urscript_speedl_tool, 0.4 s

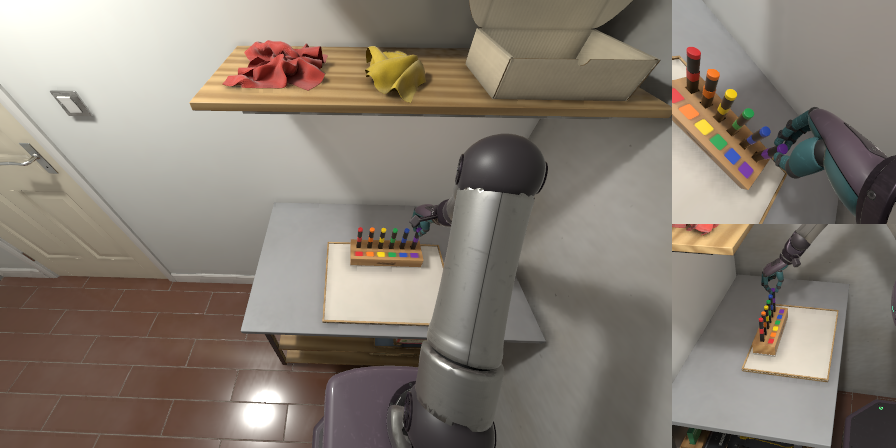R 284 703 580, 5 100 1, -23 1 97, 8, tips 15 34 124, 24 57 125, 6 57 125, -10 43 55, -22 42 51. Base. Camera 867, 0 76 65, 100 0 0

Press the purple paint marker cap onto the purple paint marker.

speedl(in_tool([0.000, 0.001, -0.002, 0.00, 0.00, 0.00]), a=5)
rq_move(255)
set_thumb([-0.002, -0.013, 0.007])
set_index([0.002, 0.007, 0.003])
set_middle([-0.001, 0.007, 0.003])
set_ring([0.000, 0.000, 0.000])
set_little([0.000, 0.000, 0.000])
set_base([0.000, 0.000, 0.000])
